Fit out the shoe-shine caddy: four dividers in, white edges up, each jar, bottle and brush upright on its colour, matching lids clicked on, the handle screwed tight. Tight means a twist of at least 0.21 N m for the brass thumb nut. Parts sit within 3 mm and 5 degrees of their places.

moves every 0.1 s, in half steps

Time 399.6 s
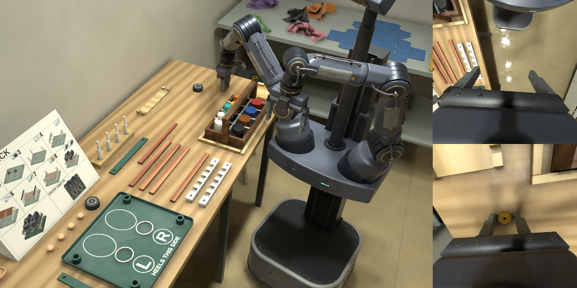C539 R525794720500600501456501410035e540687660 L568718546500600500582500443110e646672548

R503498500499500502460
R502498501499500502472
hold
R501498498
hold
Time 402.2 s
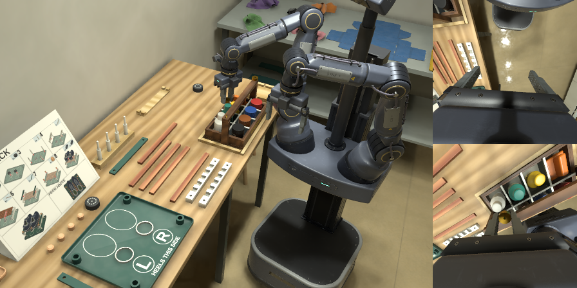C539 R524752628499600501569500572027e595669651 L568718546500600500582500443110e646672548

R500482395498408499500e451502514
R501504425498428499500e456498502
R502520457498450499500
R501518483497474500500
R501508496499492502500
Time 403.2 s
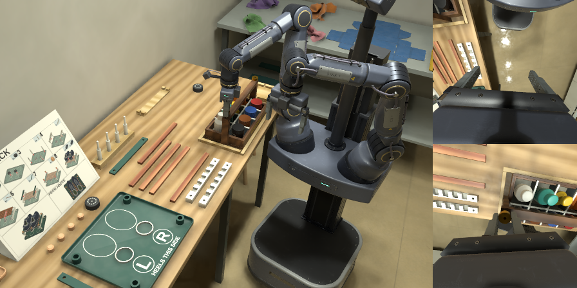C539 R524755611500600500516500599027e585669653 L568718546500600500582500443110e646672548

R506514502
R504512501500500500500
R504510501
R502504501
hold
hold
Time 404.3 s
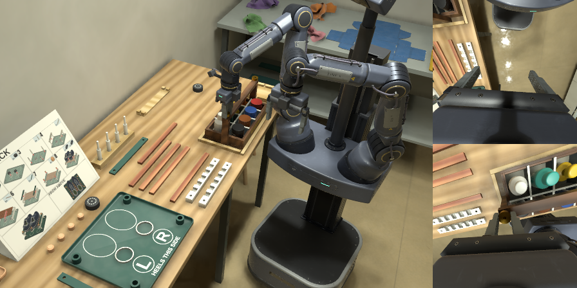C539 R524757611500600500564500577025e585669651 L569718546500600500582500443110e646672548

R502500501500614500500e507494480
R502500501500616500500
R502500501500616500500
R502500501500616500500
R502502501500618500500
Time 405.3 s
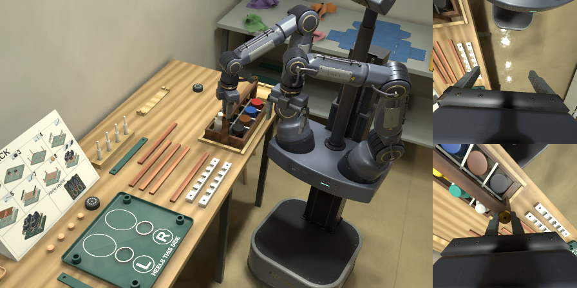C539 R524757611500600501527501404025e589666640 L568718546500600500582500443110e646672548

R503502500497616500500
R503502500497616500500e513498463
R503502500500616500500
R503502500500614500500
R503502500499616502500e515500445
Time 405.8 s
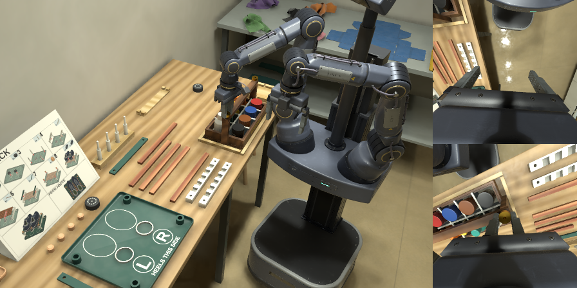C539 R524757611501600500427501432025e593666630 L569718546500600500582500443110e646672548

R503502500499614502500
R503502500500614500500
R503502500500616500500e512510424
R503502500502612501515
R503502500502586501500
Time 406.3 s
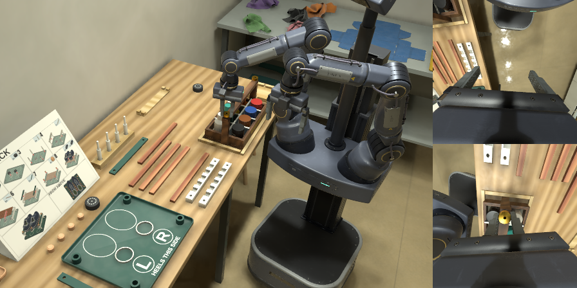C539 R524757611500600500405500530025e596668612 L569718546500600500582500443110e646672548

R503502500500556500500
R503502500500508500500
R502502501500468500500
R502498501500428500500
R502498501499400502500e493488567
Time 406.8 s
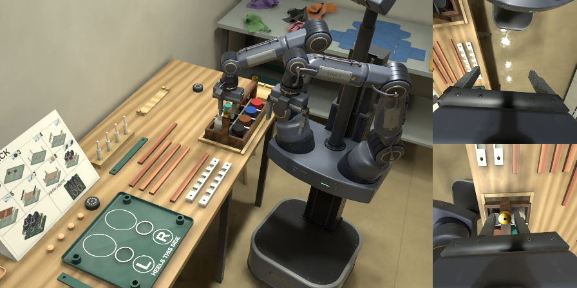C539 R524757611501600500403501526040e596667613 L569718546500600500582500443110e646672548

R502498501499390502500
R503498500500388500500
R503498500500386500500
R502500501500388500500e485500548
R502500501500388500500
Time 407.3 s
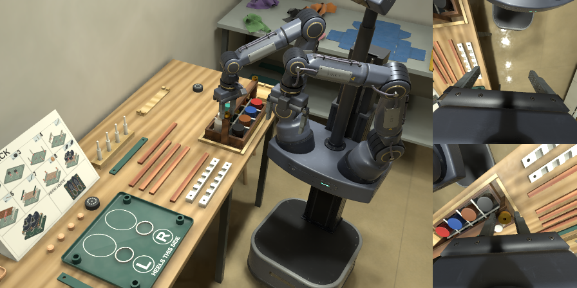C539 R524757611500600499422500437040e593666631 L568718546500600500582500443110e646672548

R502498501502388501500
R502498501502388501500
R504500501500388500500
R504498501500390500500e489502525
R503498500501386498500
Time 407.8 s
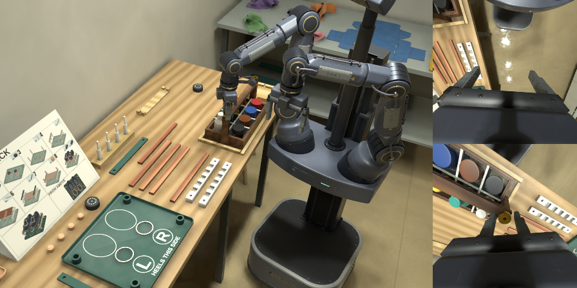C539 R524757611500600500527500404040e590667641 L568718546500600500582500443110e646672548

R502498501501386498500
R502500501500388500500
R502498501499388502500
R503498500500386500500e497504513
R503498500502386501500
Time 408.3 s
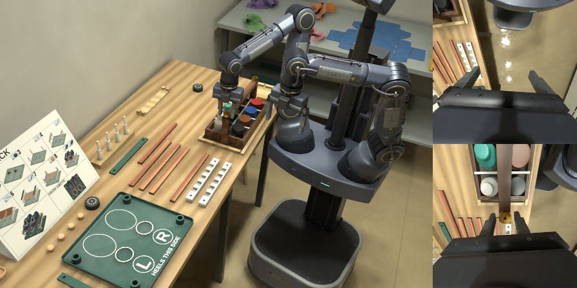C539 R524757611501600500597500478040e587668647 L568718546500600500582500443110e646672548

R502498501502388501500
R502498501500386500500
R503500500500388500500
R503500500500384500500
R503498503500388500500
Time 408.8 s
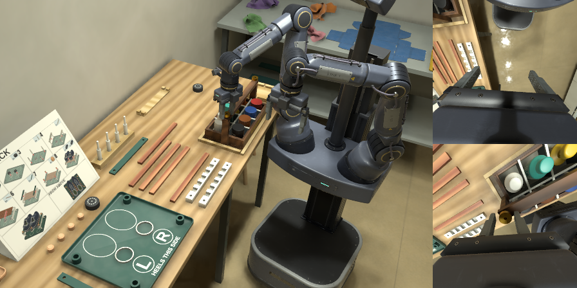C539 R524757611500600500567500574040e585669651 L568718546500600500582500443110e646672548

R502498501500386500500
R503498500500394500460e496502507
R503498500500416500500
R503498500500442500500
R502498501500470500500
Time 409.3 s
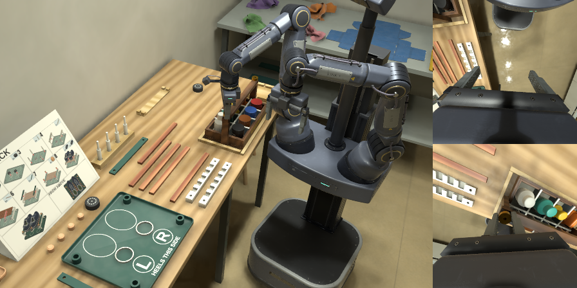C539 R524757611500600500487500599027e583670654 L568718546500600500582500443110e646672548

hold
hold
hold
hold
R503500500499520502500
R503500500499544502500
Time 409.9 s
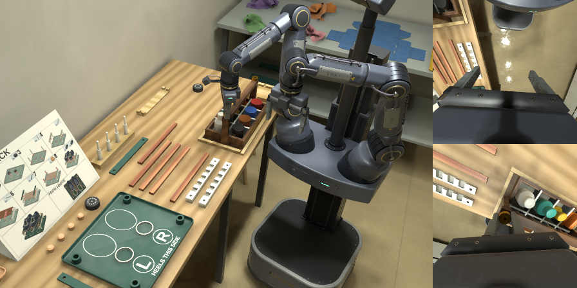C539 R524757611500600500494500600026e584670654 L568718546500600500582500443110e646672548

R503500500500574500500
R503500500500600500500
R503500500500610500500
R503500500500610500500e507494482
R503500500500612500500
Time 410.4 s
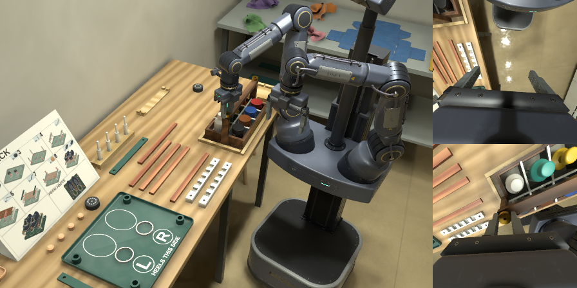C539 R524757611500600500578500563026e585669651 L568718546500600500582500443110e646672548

R503500500499614502500
R503500500499612502500
R503500500500610500500
R503500500500612500500e507496480
R503500500500614500500
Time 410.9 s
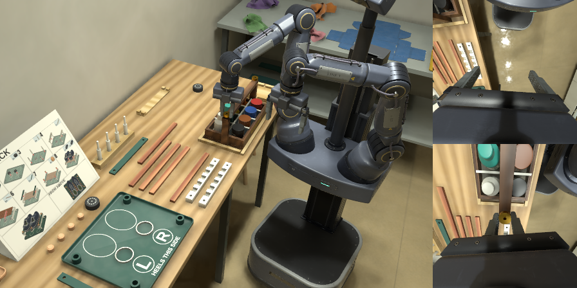C539 R524757611500600501593500463025e587668646 L568718546500600500582500443110e646672548

R503500500500612500500
R503500500499610502500
R503500500499610502500e509496474
R503500500500614500500
R503500500500612500500
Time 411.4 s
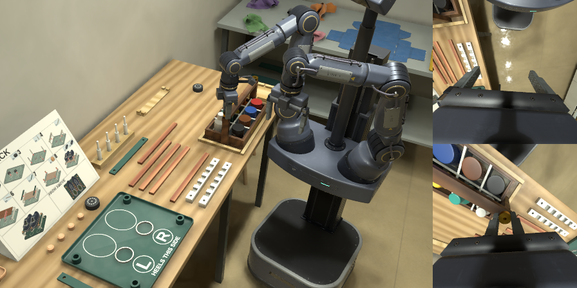C539 R524757611501600500513500401025e589667640 L568718546500600500582500443110e646672548

R503500500500612500500e512498468
R503500500500612500500
R503500500499612502500
R503500500499612502500
R503500500500612500500e513498448
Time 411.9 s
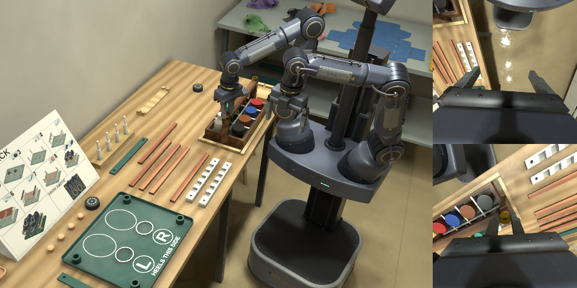C539 R524757611500600500420500439025e593666631 L568718546500600500582500443110e646672548

R503500500500614500500
R503500500500614500500
R503500500500614500500e514508431
R503500500500606500515
R503500500500586500500
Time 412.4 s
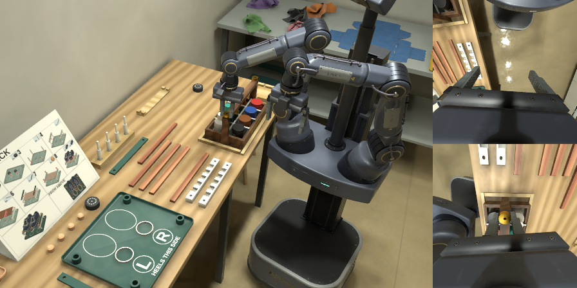C539 R524757611500600499407501537026e596667614 L568718546500600500582500443110e646672548

R503500500500552500500
R502498501502508501500
R500498503502468501500
R502498504500428500500
R502498501500402500500e492488564
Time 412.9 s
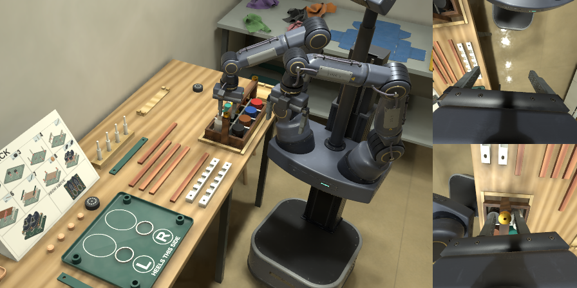C539 R524757611500600500401500515040e596667615 L569718546500600500582500443110e646672548

R503498500500388500500
R502498501500388500500
R502500501500388500500e485498558
R502500501500388500500
R502498501500388500500
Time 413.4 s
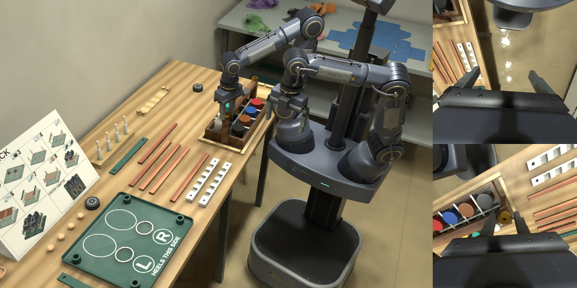C539 R524757611500600500439500421040e592666632 L568718546500600500582500443110e646672548

R502498501500388500500e487502537
R503498503500388500500
R504498501500388500500
R503498500500388500500
R502500501503388500500
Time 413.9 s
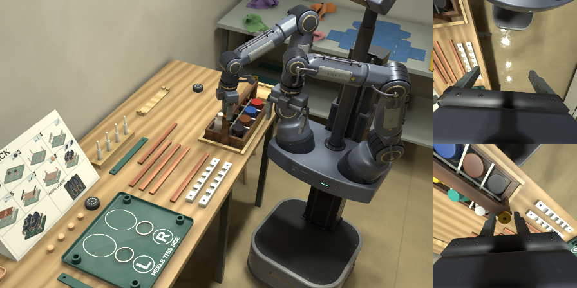C539 R524757611500600500540500409040e589667642 L568718546500600500582500443110e646672548

R502498501502388501500e490502518
R503498500500388500500
R504498501500388500500
R503500503500388500500
R502498501500388500500
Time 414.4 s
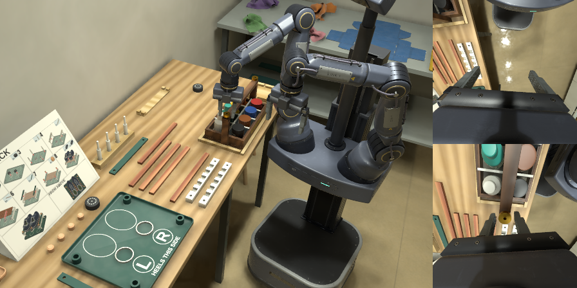C539 R524757611500600500600500491040e587668647 L568718546500600500582500443110e646672548

R502498501502386501500
R502498501502390501500e497504510
R503498500500386500500
R503498500500384500500
R503498500500388500500
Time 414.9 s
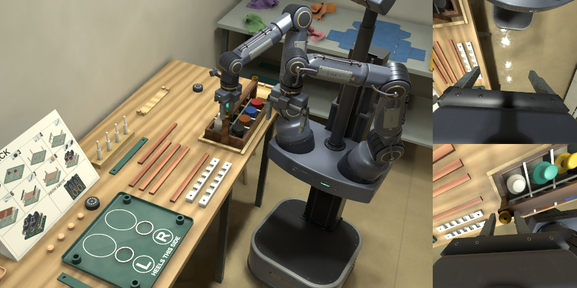C539 R524757611500600500556500583040e585669651 L568718546500600500582500443110e646672548

R502500501500388500500
R502500501500392500460
R503498500500416500500
R503498500500444500500e502500501
R502498501500472500500
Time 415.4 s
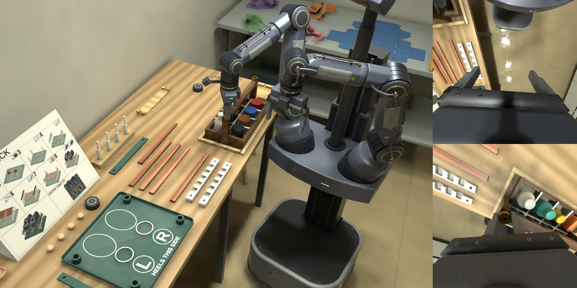C539 R524757611500600500483500599027e583670654 L568718546500600500582500443110e646672548

R503498500
hold
hold
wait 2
R503498500499520502500
R503500500499544502500
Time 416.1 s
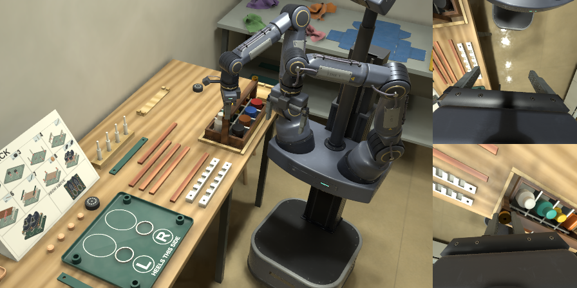C539 R524757611500600500492500600027e584670654 L568718546500600500582500443110e646672548

R503500500500574500500
R503500500500598500500
R503500500500610500500
R503500500500612500500
R503500500500614500500e508494481
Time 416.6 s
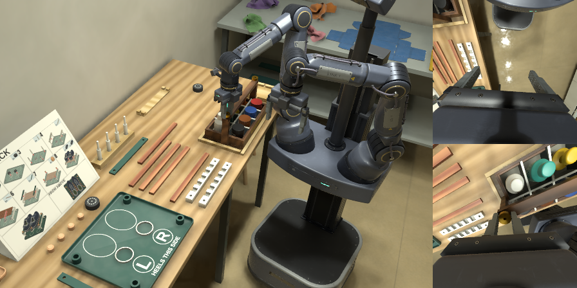C539 R524757611500600500577500564027e585669651 L568718546500600500582500443110e646672548

R503500500500612500500
R503500500500612500500
R503500500499614502500
R501500498499616502500
R501500498500616500500
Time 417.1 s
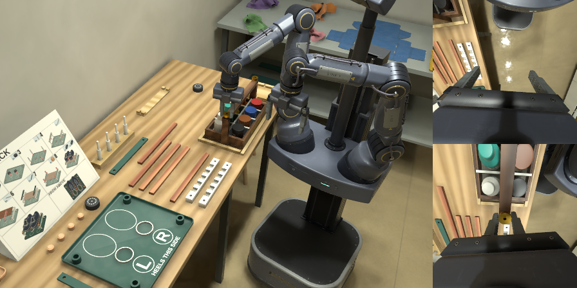C539 R524757611500600501593500464027e587668647 L569718546500600500582500443110e646672548

R501500498500610500500e507494477
R501500498499612502500
R501500498499612502500
R501500498500612500500
R500500500500612500500e511496472
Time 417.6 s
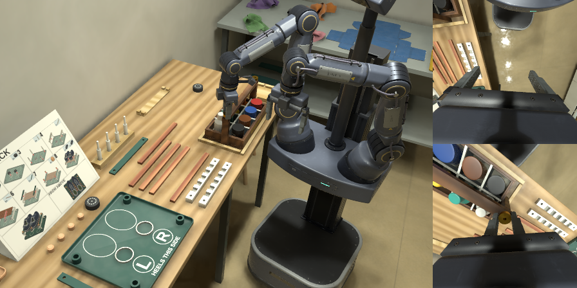C539 R524757611501600500515500401027e589667641 L569718546500600500582500443110e646672548

R500500500499614502500
R500500500499614502500
R500500500500612500500
R502500501500612500500e515498455
R502500501500616503500
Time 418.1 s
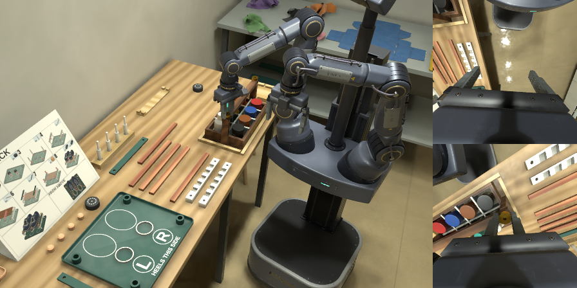C539 R524757611501600499420500440027e592666632 L569718546500600500582500443110e646672548

R502500501502614501500
R502500501500612500500
R502500501499612502500e514506431
R502500501500610500513
R502500501502584501500
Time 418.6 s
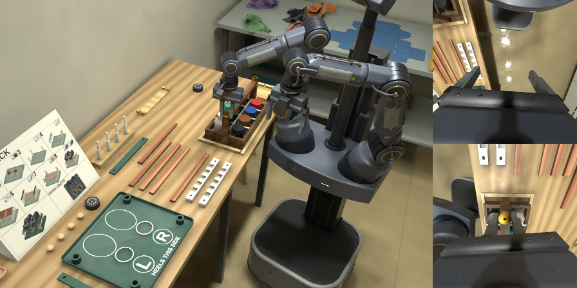C539 R524757611501600499407501538027e595667615 L569718546500600500582500443110e646672548

R503500500502552501500
R503498500500508500500
R503498503500466500500
R502498504500426500500
R502498501500400500500e491490563
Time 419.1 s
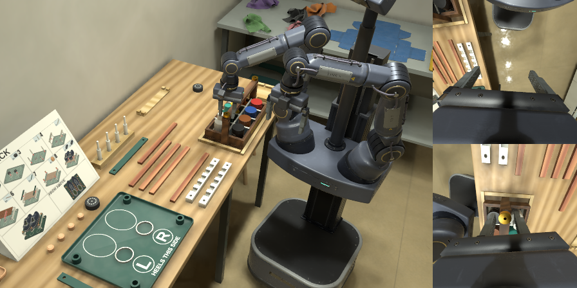C539 R524757611500600500401500516040e596667616 L569718546500600500582500443110e646672548

R500498500500388500500
R502498501500386500500
R502500501500386500500
R502500501500388500500
R503498500500388500500e489502538
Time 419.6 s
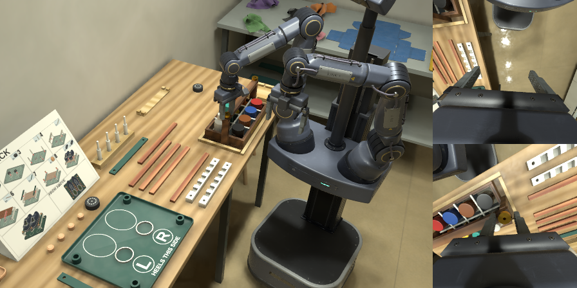C539 R524758611501600500439500421040e592666633 L568718546500600500582500443110e646672548

R503498500500386500500
R504498501500388500500
R503498503500390500500
R502498501500388500500
R502500501500388500500e489502519
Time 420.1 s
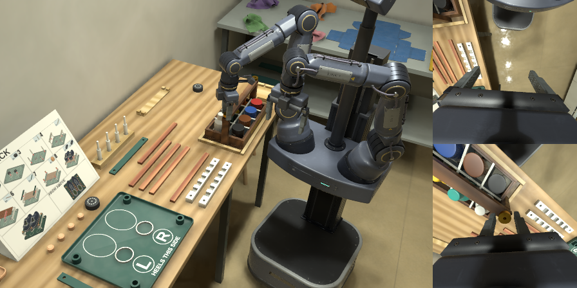C539 R524757611501600500531500405040e589667642 L568718546500600500582500443110e646672548

R502500501502390501500
R503498500502388501500
R503498500500388500500
R503498503500386500500
R503498503500386500500
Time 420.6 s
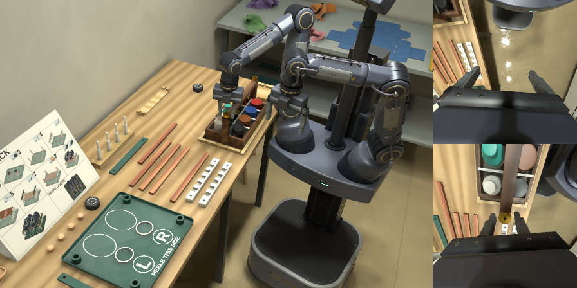C539 R524757611500600500600500490040e586668648 L568718546500600500582500443110e646672548

R503498500502386501500e494504510
R503498500502388501500
R503498500500386500500
R502498501500386500500
R502500501500386500500
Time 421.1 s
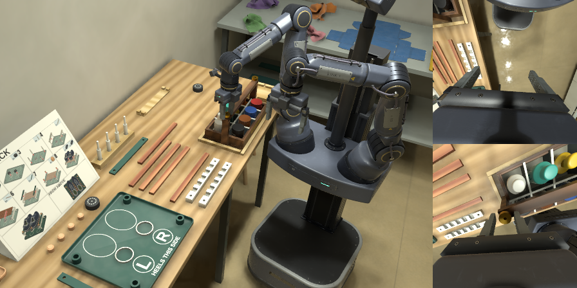C539 R524757611500600500556500583040e585669652 L568718546500600500582500443110e646672548

R503500500500388500500
R503498500502394501460
R502498501502416501500e499502504
R502498501500442500500
R503498500500472500500
